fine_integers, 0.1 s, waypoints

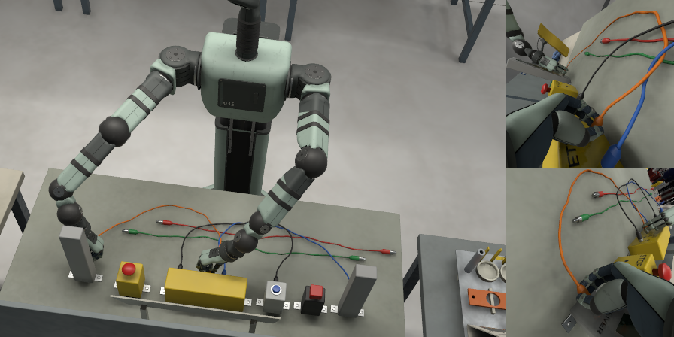R 560 -411 49, 21 -35 -91, -4 93 -37, 9, tips 14 31 104, 22 52 106, 5 53 105, -9 37 47. L 560 -28 51, 22 -2 -98, 5 100 -1, 9, tips 14 -29 104, 21 -51 106, 5 -51 105, -9 -36 47. Base. Camera 1415 81 1740, -60 -1 -80, -11 99 7
56020,-41094,4914,-1207,28847,-5454,893,1419,3095,10383,2181,5242,10564,500,5253,10536,-909,3652,4699,55969,-2846,5083,755,29200,-173,888,1393,-2949,10425,2082,-5133,10558,504,-5062,10528,-850,-3612,4694,0,0,0

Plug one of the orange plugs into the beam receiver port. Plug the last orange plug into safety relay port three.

57441,-41027,5178,-1162,28702,-5460,0,1553,5845,8968,1745,3506,9885,426,3706,9797,-912,3660,4702,57382,-2419,5206,574,29148,-125,0,1547,-5934,8909,1752,-3602,9963,431,-3549,9761,-849,-3620,4696,15,7,9
